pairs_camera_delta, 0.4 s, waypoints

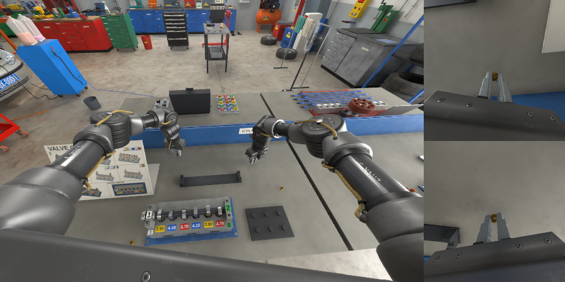R 243 118 836, 0 66 75, 90 -33 29, 12. L -207 76 858, 0 66 75, -97 -19 16, 12. Base. Camera 737, 0 -66 -75

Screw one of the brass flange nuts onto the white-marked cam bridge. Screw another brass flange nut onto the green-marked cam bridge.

R: position x=-5 y=-8 z=-23 rotation rx=-0.1 ry=-25.6 rz=-29.0 grip=-5 | L: position x=+19 y=+25 z=-84 rotation rx=-0.3 ry=+16.6 rz=+18.8 grip=-5 | base forward=+0 left=+0 turn_left=+0.0
